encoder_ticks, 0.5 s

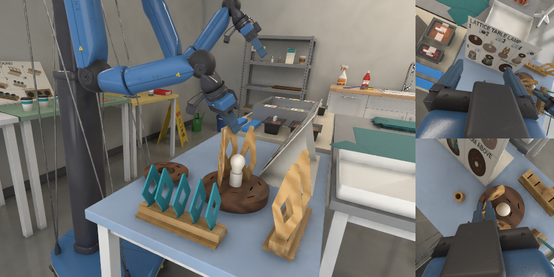R joints 0 -1 108 21 -80 -38, 522 -137 203, 43 35 -83, 63 -77 0, 8. L joints -2 18 128 0 -105 0, 581 200 436, 65 -2 -76, -3 -100 0, 94. Torso joints 793. Camera 580 -894 409, -17 94 -31, 98 20 7
2047,2036,3272,2286,1142,1614,8,2028,2251,3503,2049,854,2050,94,793

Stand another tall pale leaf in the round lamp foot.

2047,2032,3248,2288,1168,1605,0,2028,2251,3503,2049,854,2050,94,793
